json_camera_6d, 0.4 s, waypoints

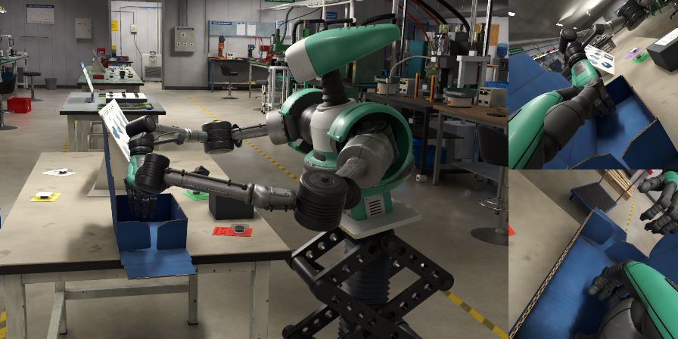R -275 101 1616, -6 97 21, 24 22 -94, 52, tips 15 13 125, 22 80 125, 4 80 125, -13 81 121, -28 83 109. L -233 89 1424, -12 77 63, 25 64 -73, 0, tips 64 -96 80, 23 -80 105, 5 -84 111, -13 -79 106, -32 -68 91. Base. Camera 494, 3 -98 -20
{"right": {"position": [-0.275, 0.101, 1.616], "rotation": [0.969, 0.005, 0.247, 0.240, 0.223, -0.945], "gripper": 0.052, "thumb": [0.015, 0.013, 0.125], "index": [0.022, 0.080, 0.125], "middle": [0.004, 0.080, 0.125], "ring": [-0.013, 0.081, 0.121], "little": [-0.028, 0.083, 0.109]}, "left": {"position": [-0.233, 0.089, 1.424], "rotation": [0.960, -0.068, 0.272, 0.251, 0.636, -0.729], "gripper": 0.000, "thumb": [0.064, -0.096, 0.080], "index": [0.023, -0.080, 0.105], "middle": [0.005, -0.084, 0.111], "ring": [-0.013, -0.079, 0.106], "little": [-0.032, -0.068, 0.091]}, "base": [0.000, 0.000, 0.000]}

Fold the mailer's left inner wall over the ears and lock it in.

{"right": {"position": [-0.276, 0.141, 1.625], "rotation": [0.969, 0.010, 0.248, 0.240, 0.217, -0.946], "gripper": 0.052, "thumb": [0.014, 0.013, 0.125], "index": [0.022, 0.080, 0.125], "middle": [0.005, 0.080, 0.125], "ring": [-0.013, 0.080, 0.121], "little": [-0.027, 0.083, 0.109]}, "left": {"position": [-0.233, 0.089, 1.425], "rotation": [0.960, -0.068, 0.272, 0.251, 0.636, -0.729], "gripper": 0.000, "thumb": [0.064, -0.096, 0.080], "index": [0.023, -0.081, 0.105], "middle": [0.005, -0.085, 0.112], "ring": [-0.013, -0.078, 0.106], "little": [-0.031, -0.068, 0.091]}, "base": [0.000, 0.000, 0.000]}
